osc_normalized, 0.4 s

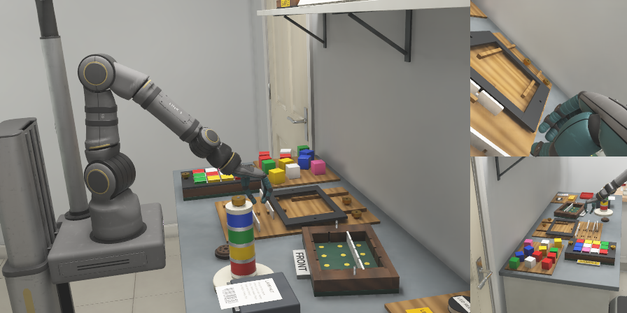R 440 -27 1010, 14 -1 -99, 98 -13 14, 13, tips 13 27 105, 17 53 105, 3 52 105. Base. Camera 206 -1229 1493, 14 95 -28, 98 -17 -7

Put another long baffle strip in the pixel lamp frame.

[-0.009, 0.195, 0.003, -0.008, -0.028, 0.036, 0.67, 0.000, 0.000, 0.000, 0.000, 0.000, 0.000, 0.000, 0.000, 0.000, 0.000, 0.000, 0.000]
